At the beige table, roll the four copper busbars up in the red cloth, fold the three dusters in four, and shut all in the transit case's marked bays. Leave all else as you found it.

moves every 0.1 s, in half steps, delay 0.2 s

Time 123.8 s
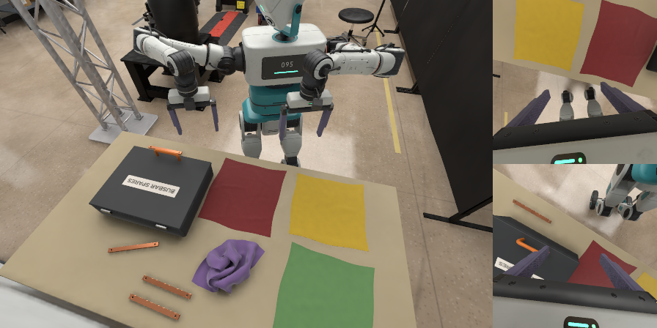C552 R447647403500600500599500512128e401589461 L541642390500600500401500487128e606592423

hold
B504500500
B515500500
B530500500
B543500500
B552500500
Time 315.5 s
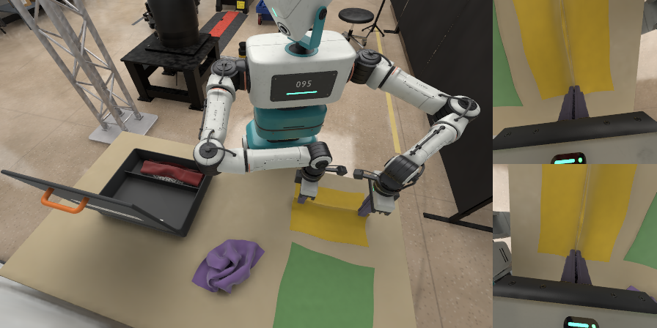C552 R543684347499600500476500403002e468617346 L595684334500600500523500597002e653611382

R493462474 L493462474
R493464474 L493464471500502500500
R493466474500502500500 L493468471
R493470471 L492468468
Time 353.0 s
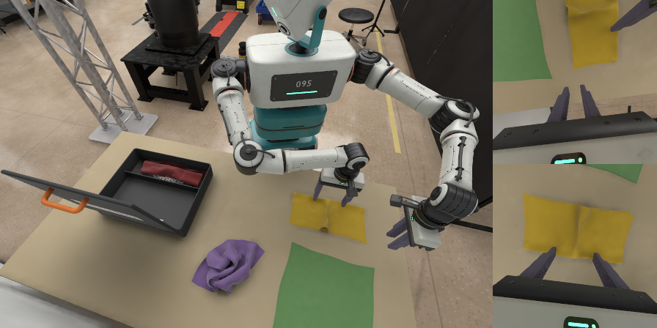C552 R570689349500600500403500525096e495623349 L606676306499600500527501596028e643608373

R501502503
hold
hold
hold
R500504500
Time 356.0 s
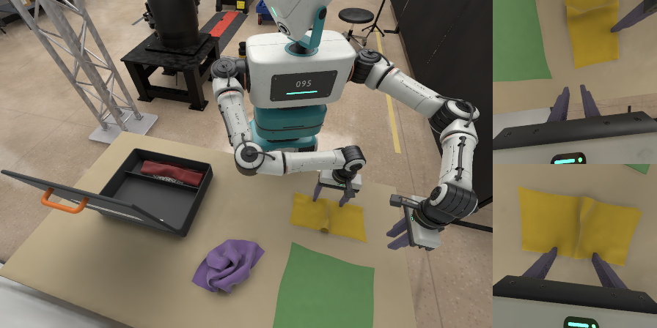C552 R571693350500600500403500524080e496626350 L606676306499600500527501596028e643608373

hold
R500504500500500500492
hold
hold
hold
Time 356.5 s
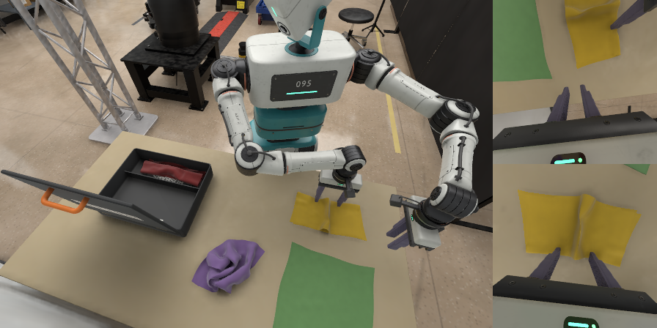C552 R571693350500600500403500524072e496625350 L606676306499600500527501596028e643608373

R500504500500500500492
hold
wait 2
R500504500501500498491
hold
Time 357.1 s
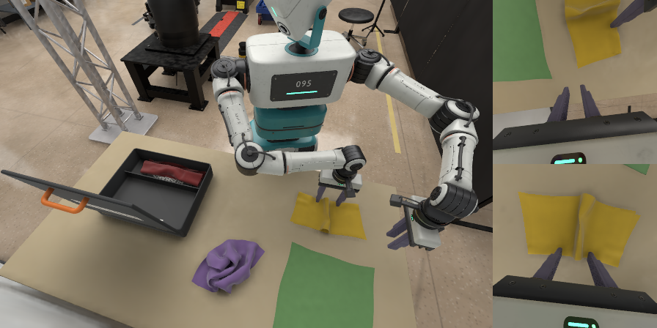C552 R571693350500600499403500524064e496625350 L606676306499600500527501596028e643608373

hold
hold
R500504500500500500493
hold
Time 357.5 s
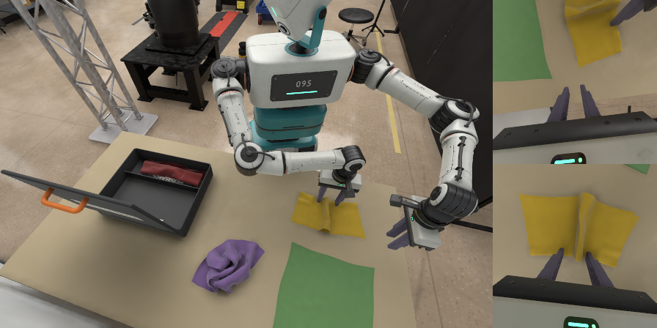C552 R571693350501600500403501524055e495626350 L606676306499600500527501596028e643608373

hold
hold
R500504500500500500491
hold
hold
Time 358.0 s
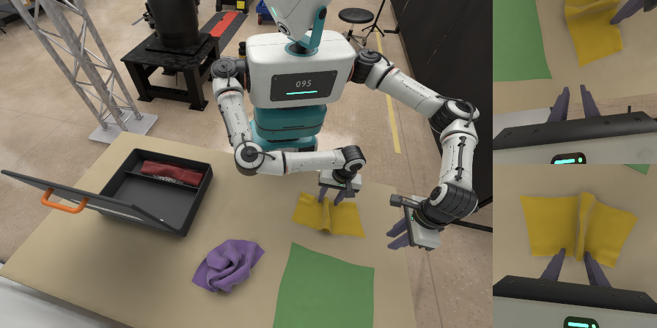C552 R571693350500600500403500524040e496626350 L606676306499600500527501596028e643608373

hold
R500504500500500500492
hold
hold
hold
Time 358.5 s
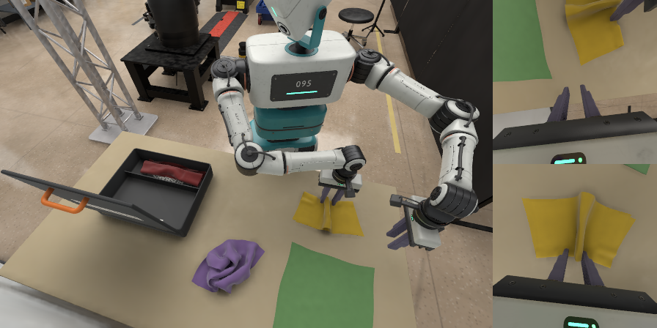C552 R571693350500600499403500524032e496625350 L606676306499600500527501596028e643608373

R500504500500500500493
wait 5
R500500500
R500498500503500499503
R498494499
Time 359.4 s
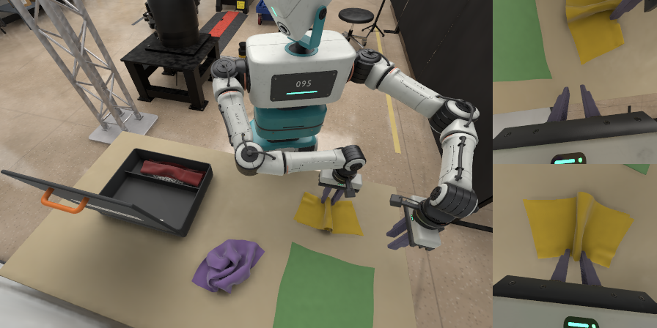C552 R571693350500600499403500524025e496625350 L606676306499600500527501596028e643608373

R498490496500502500510
R500488493500502500500
R498490489502500501510
R495494482
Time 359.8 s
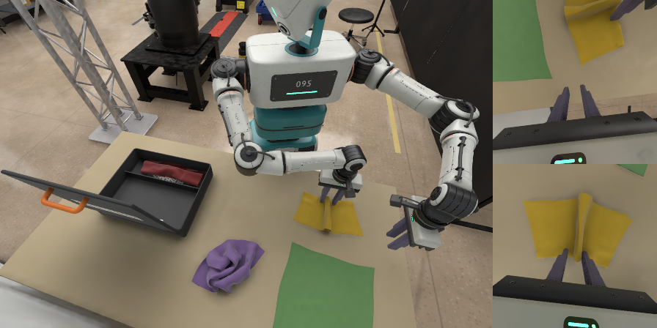C552 R571692350500600500403500525035e495625350 L606676306499600500527501596028e643608373

R495496475500500500503
R494498472
R491500473
R493502471
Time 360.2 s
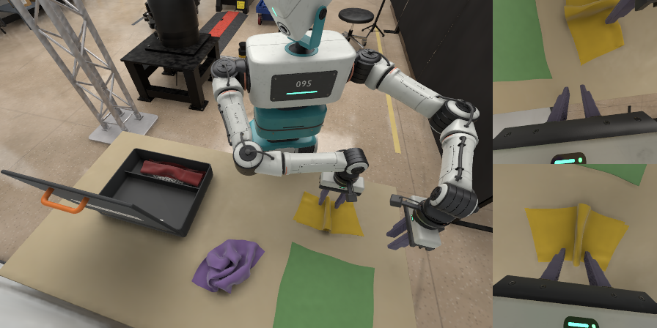C552 R570690346500600501403500524048e495624349 L606676306499600500527501596028e643608373

R494502472
R495502478
R497502483
R498504492
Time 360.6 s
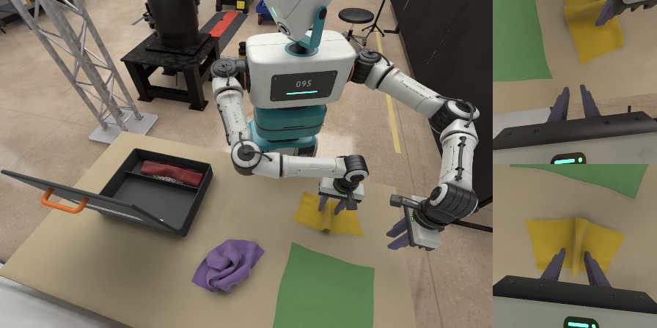C552 R568691340500600501403500524048e494623349 L606676306499600500527501596028e643608373

R499506497
R500506500
R500506500
hold
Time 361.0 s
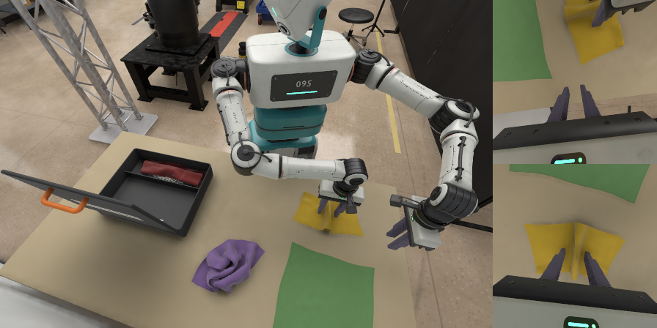C552 R568692338500600501403500524048e493623349 L606676306499600500527501596028e643608373

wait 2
R500500500500500500496
R499500497500500500490
R499500494
R499500494500500500482
hold
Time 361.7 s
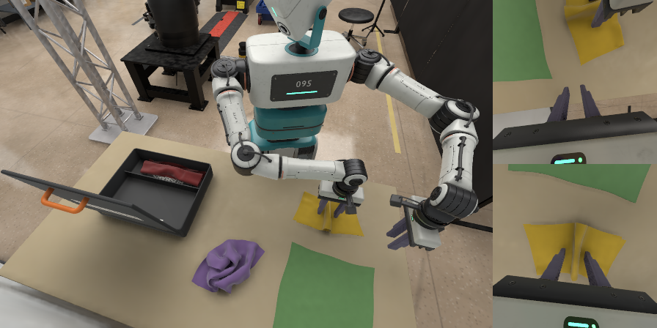C552 R568692338500600501403500524048e493623349 L606676306499600500527501596028e643608373

R499500497
R499500497500500500492
hold
hold
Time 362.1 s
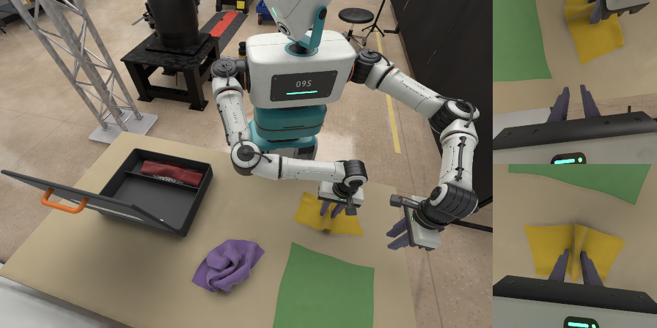C552 R567692337500600501403500524030e493623349 L606676306499600500527501596028e643608373

R500500500500500500492
hold
hold
hold
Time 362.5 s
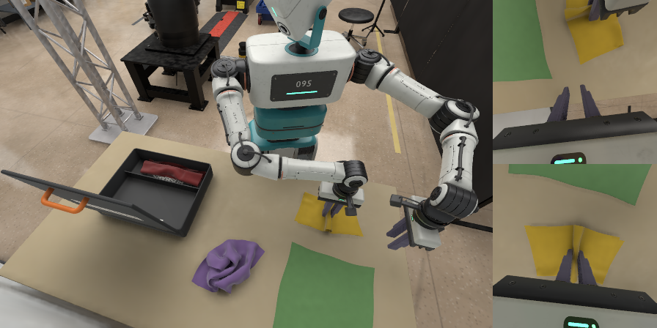C552 R567692337500600501403500524014e493623349 L606676306499600500527501596028e643608373

R500500500500500500493
hold
R500500500500500500503
hold
R500502500500500500495
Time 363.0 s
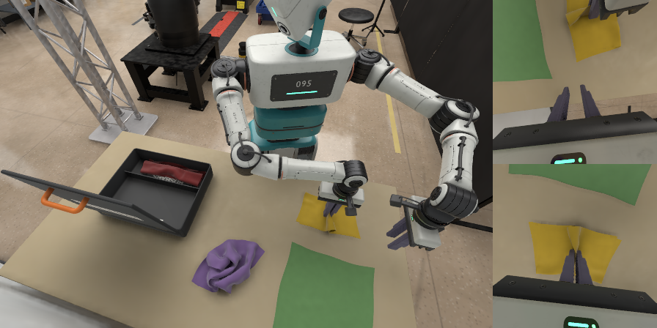C552 R567692337500600501403500524005e493623349 L606676306499600500527501596028e643608373

hold
hold
hold
hold
R500500500
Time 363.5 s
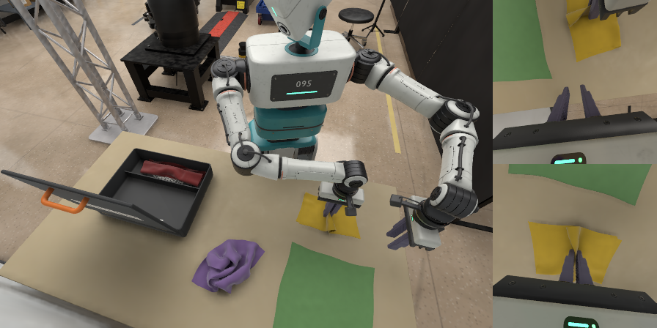C552 R567692337500600501403500524006e493623349 L606676306499600500527501596028e643608373

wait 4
R500498500
R500496500
R500490500
R500486500
R500482500
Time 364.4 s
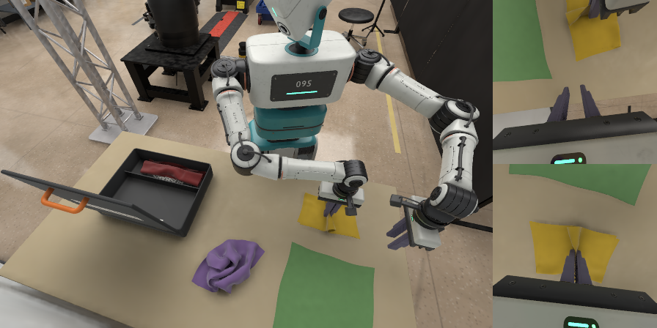C552 R567692337500600501403500524003e493623349 L606676306499600500527501596028e643608373

R500478500
R500474500
R500474500
R500476500
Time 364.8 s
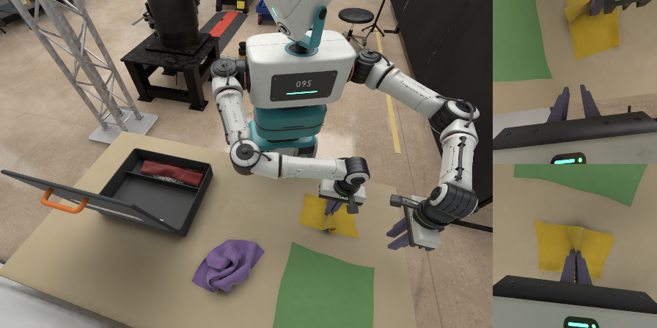C552 R567688337500600501403500524003e493621348 L606676306499600500527501596028e643608373

R500478500
R500480500
R500484500
R501490498
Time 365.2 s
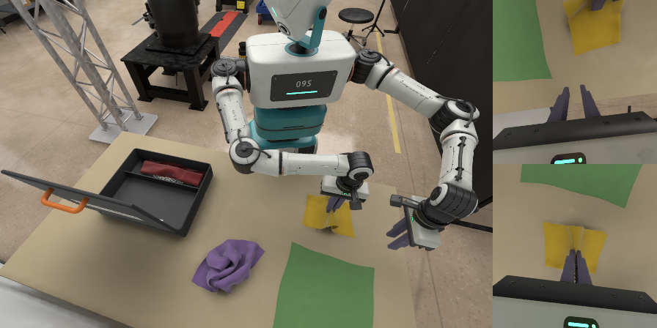C552 R567682337500600501403500524003e493618348 L606676306499600500527501596028e643608373

R501494498
R500496500
hold
hold
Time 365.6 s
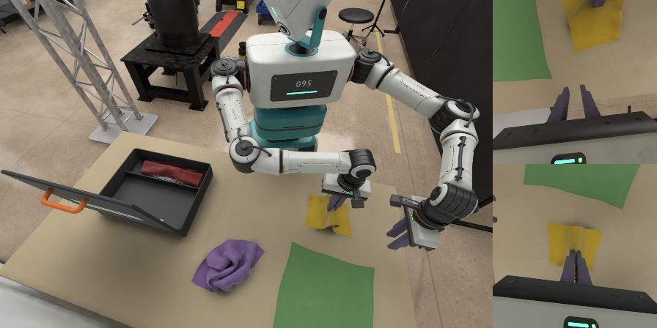C552 R567680336500600501403500524003e493617347 L606676306499600500527501596028e643608373

hold
R500494500
R498482499
R497466501
R496452499
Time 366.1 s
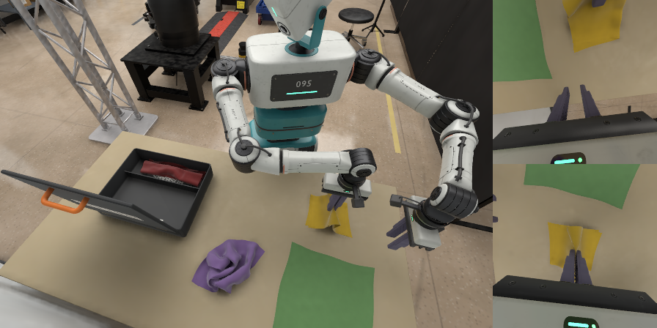C552 R567679336500600501403500524003e493617347 L606676306499600500527501596028e643608373

R492440497497502501500
R487434498
R482440498e486460493
R478450497e478456493
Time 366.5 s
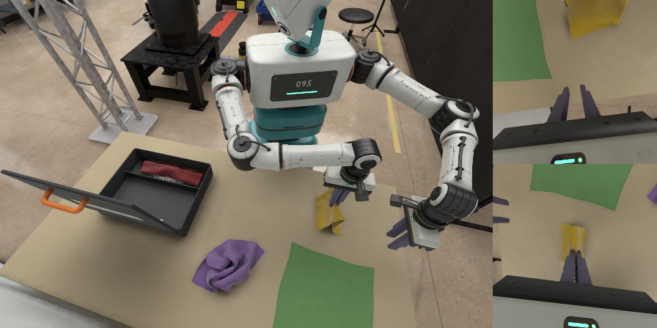C552 R566669336500600500403500525003e492612346 L606676306499600500527501596028e643608373

R469460496e471466493
R459466497502502501500e462468492
R446468495e447466494 Le502496501
R436470496e438472496
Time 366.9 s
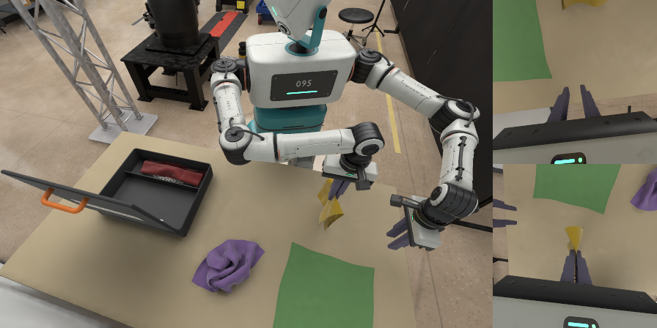C552 R561657336500600499403500525003e487603345 L606676306499600500527501596028e643608373

R427476495e426474500
R422476495e426466504
R417478496502502501500
R414482496
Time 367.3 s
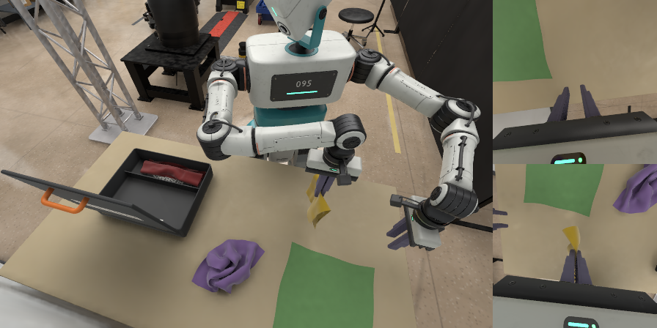C552 R547651335500600499403500526003e474596344 L606676306499600500527501596028e643607373

R414484496
R416486497
R419490500
R423492500
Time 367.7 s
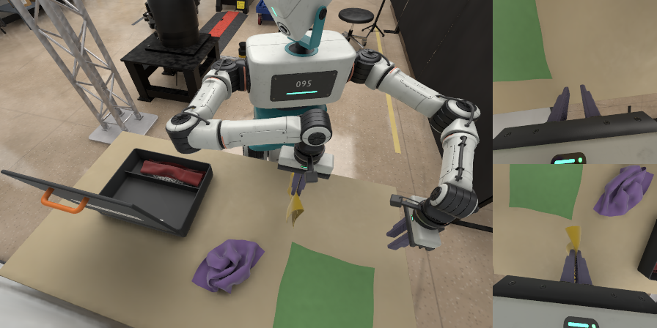C552 R528647334500600500404501527003e456594347 L606676306499600500527501596028e643607373

R426494500e433480533
R426494500e435476537
R426492500
R426494500
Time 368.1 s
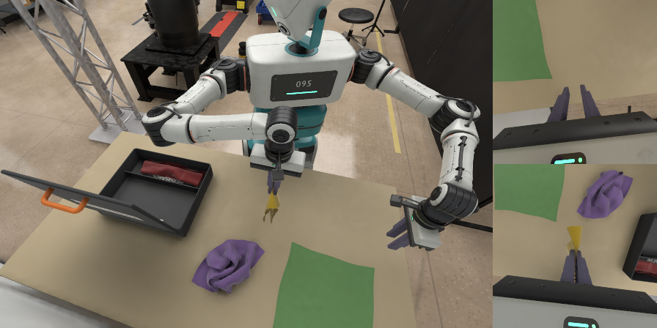C552 R511645334500600500404500527003e440592353 L606676306499600500527501596028e643607373

R426494500
R425496501
R425496501
R425496501
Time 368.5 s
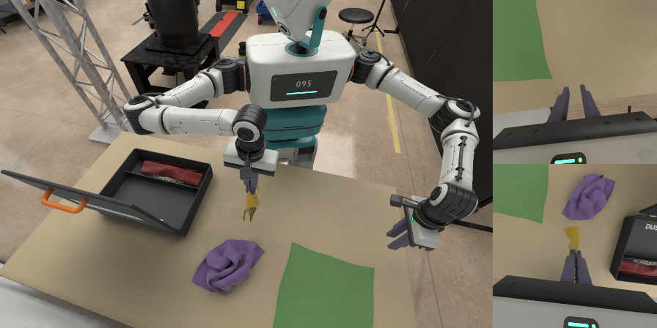C552 R495643334500600500404500527003e427592362 L606676306499600500527501596028e643607373

R426496504
R426496504
R426498504
R426498504
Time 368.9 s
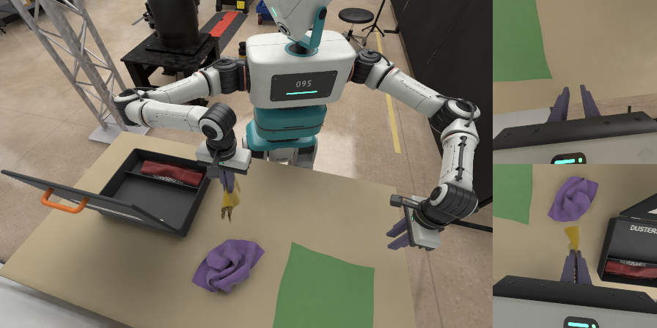C552 R478642335500600500404500527003e416594373 L606676306499600500527501596028e643607373

R426498507
R427498509
R427500512
R426502511
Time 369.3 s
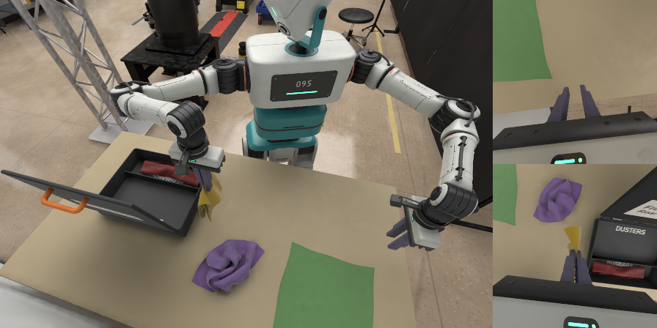C552 R461642336500600500404500527003e408596384 L606676306499600500527501596028e643607373

R423504512
R422506513
R421508515
R422512516
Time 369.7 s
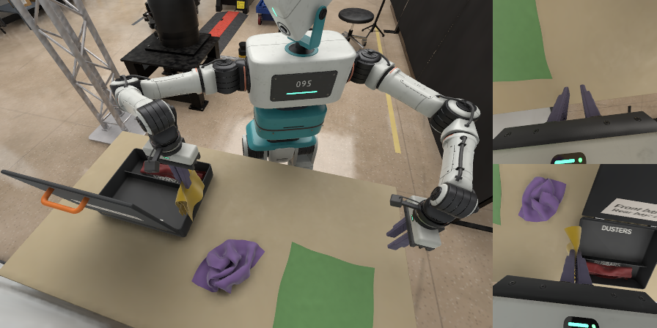C552 R445642339500600500404500527003e402598396 L606676306499600500527501596028e643607373

R428516515
R434518514
R444522513
R454528513
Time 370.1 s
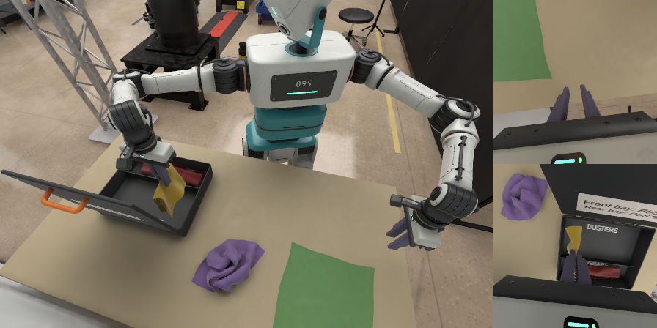C552 R428645343500600500404500527003e399600408 L606676306499600500527501596028e643607373

R466536509
R475540505
R486532503
R493520503
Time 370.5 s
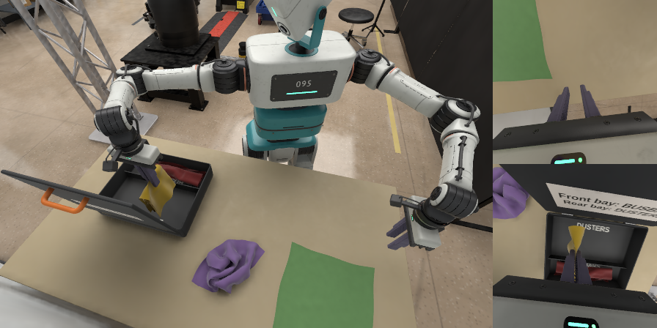C552 R417651345500600500404500527003e398601416 L606676306499600500527501596028e643607373

R497508501
hold
hold
R500500500
